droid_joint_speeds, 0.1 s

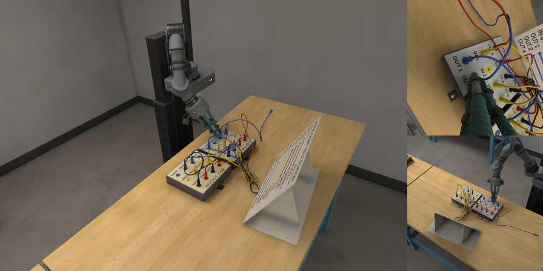R joints 59 -10 29 126 -99 -41 -37, 491 -285 73, 51 25 -82, 74 35 57, 14. Torso joints 764. Base. Camera 1163 -1201 832, -53 64 -56, 79 61 -5

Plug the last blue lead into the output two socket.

[0.00, 0.00, 0.01, -0.01, -0.01, 0.00, 0.01, 0.81, 0.000, 0.000, 0.000, 0.00]
